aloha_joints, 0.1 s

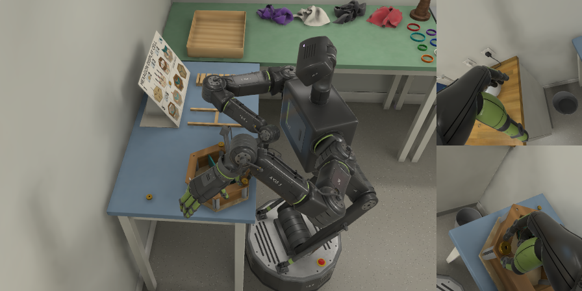R joints 96 3 -95 126 58 -97 113, 320 75 965, 0 0 -100, 99 17 0, 17, tips 9 24 124, 22 66 125, 7 45 69, -10 42 62, -22 41 56. L joints 125 50 -81 74 87 -97 23, 523 341 1286, -1 0 -100, -100 0 1, 96, tips 15 12 123, 21 -106 124, 4 -106 125, -13 -107 122, -28 -104 102. Torso joints 408. Base. Camera 622 955 2207, -15 -65 -75, -97 26 -3
[2.176, 0.874, -1.410, 1.285, 1.511, -1.698, 0.403, 1.00, 0.015, 0.012, 0.123, 0.021, -0.106, 0.124, 0.004, -0.106, 0.125, -0.013, -0.107, 0.122, -0.028, -0.104, 0.102, 1.684, 0.054, -1.661, 2.194, 1.019, -1.689, 1.974, 0.17, 0.009, 0.024, 0.124, 0.022, 0.066, 0.125, 0.007, 0.045, 0.069, -0.010, 0.042, 0.062, -0.022, 0.041, 0.056, 0.408, 0.000, 0.000, 0.000]

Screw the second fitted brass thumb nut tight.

[2.175, 0.874, -1.410, 1.284, 1.511, -1.698, 0.403, 1.00, 0.015, 0.012, 0.123, 0.021, -0.106, 0.124, 0.004, -0.106, 0.125, -0.013, -0.107, 0.122, -0.028, -0.104, 0.102, 1.682, 0.054, -1.664, 2.193, 1.016, -1.688, 1.974, 0.05, -0.001, 0.033, 0.124, 0.031, 0.058, 0.125, 0.007, 0.045, 0.069, -0.010, 0.042, 0.061, -0.022, 0.041, 0.056, 0.408, 0.000, 0.000, 0.000]
